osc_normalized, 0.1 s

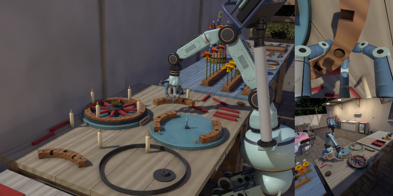R 469 7 83, 1 4 -100, 51 -86 -3, 35, tips 0 -32 147, 18 13 144, -18 13 144. Base. Camera -268 1702 753, 45 -83 -34, -88 -48 1

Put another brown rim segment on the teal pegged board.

[-0.118, 0.106, 0.009, 0.002, 0.005, -0.142, 0.73, 0.000, 0.000, 0.000, 0.000, 0.000, 0.000, -0.007, -0.003, 0.006, 0.000, 0.000, 0.000]
